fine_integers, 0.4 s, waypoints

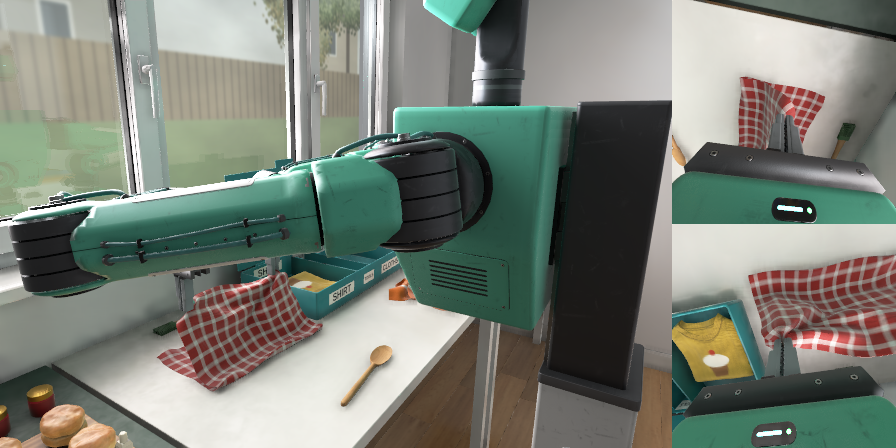R 586 -61 162, 0 0 -100, 1 100 0, 2. L 602 188 155, 0 0 -100, 100 -1 0, 2. Base. Camera -148 732 543, 55 -80 -24, -82 -57 0
58628,-6148,16181,-86,-31398,53,248,60178,18783,15536,22307,22057,5,184,0,0,0

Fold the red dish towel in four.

53470,-6454,20251,-78,-31684,54,0,55657,18570,19796,22213,21976,203,355,1,-14,0
